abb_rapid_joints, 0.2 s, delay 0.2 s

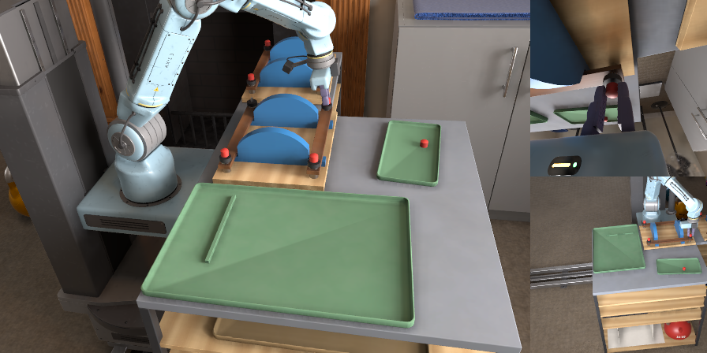R joints 10 26 47 104 -47 63 32, 512 189 75, 15 0 -99, -1 100 -1, 17. Torso joints 238. Base. Camera 638 -971 654, -21 79 -58, 98 21 -6
MoveAbsJ [10.4,26.5,46.9,104.3,-46.9,62.5,31.8], vmax, fine, tool0;
g_MoveTo 16.8;
Set_torso [238.3];
Set_base [0.0,0.0,0.0];

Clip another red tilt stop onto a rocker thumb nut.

MoveAbsJ [10.6,26.6,47.1,103.9,-46.1,63.3,30.9], vmax, fine, tool0;
g_MoveTo 31.8;
